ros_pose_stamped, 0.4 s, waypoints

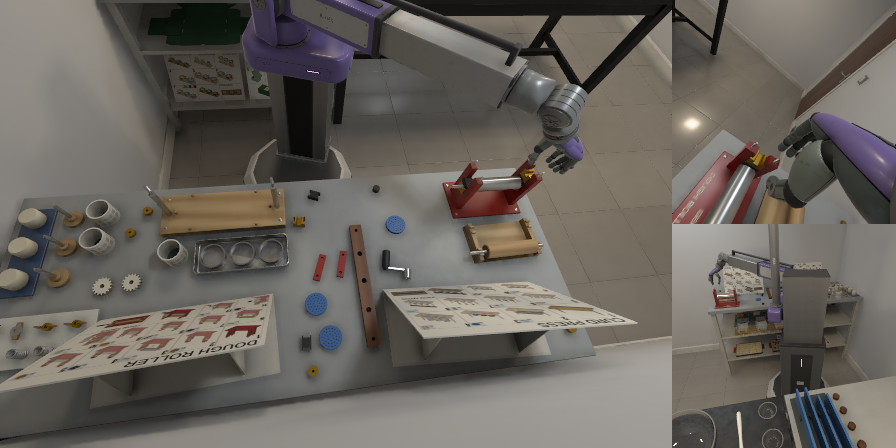R 395 772 1069, 0 -2 -100, -24 97 -2, 38, tips 15 21 122, 21 74 123, 3 74 123, -13 78 120, -28 79 107. Base. Camera 992 273 1705, -44 -1 -90, -16 98 7
pose: {position: {x: 0.3952, y: 0.7722, z: 1.0692}, orientation: {x: 0.118, y: -0.993, z: 0.011, w: 0.000}}
gripper: {position: 0.0377}
thumb: {thumb_x: 0.0150, thumb_y: 0.0213, thumb_z: 0.1221}
index: {index_x: 0.0210, index_y: 0.0736, index_z: 0.1230}
middle: {middle_x: 0.0035, middle_y: 0.0744, middle_z: 0.1229}
ring: {ring_x: -0.0126, ring_y: 0.0779, ring_z: 0.1195}
little: {little_x: -0.0276, little_y: 0.0793, little_z: 0.1068}
base: {forward: 0.0000, left: 0.0000, turn_left: 0.000}

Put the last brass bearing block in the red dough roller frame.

pose: {position: {x: 0.4829, y: 0.6642, z: 1.0434}, orientation: {x: -0.040, y: -0.997, z: 0.062, w: -0.009}}
gripper: {position: 0.0379}
thumb: {thumb_x: 0.0152, thumb_y: 0.0211, thumb_z: 0.1221}
index: {index_x: 0.0209, index_y: 0.0737, index_z: 0.1230}
middle: {middle_x: 0.0035, middle_y: 0.0745, middle_z: 0.1229}
ring: {ring_x: -0.0126, ring_y: 0.0749, ring_z: 0.1195}
little: {little_x: -0.0276, little_y: 0.0758, little_z: 0.1078}
base: {forward: -0.0002, left: 0.0001, turn_left: 0.000}
